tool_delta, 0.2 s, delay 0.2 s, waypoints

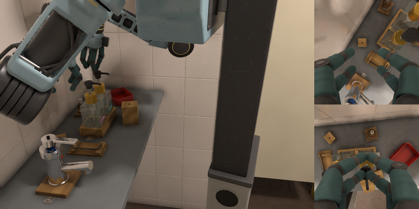R -248 332 934, -23 97 6, 25 0 97, 0, tips 19 -6 130, 19 7 130, -19 5 129, -19 -10 130. L -302 328 763, -21 94 26, 91 9 40, 39, tips 19 28 131, 19 -28 131, -19 -28 131, -19 28 131. Base. Camera 1376, -1 47 88, 100 2 0

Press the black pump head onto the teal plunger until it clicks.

R499500499500501500501t500503499i500496499m500499500r500502499 L499500500500500500501t500500500i500500500m500500500r500500500 B500500500
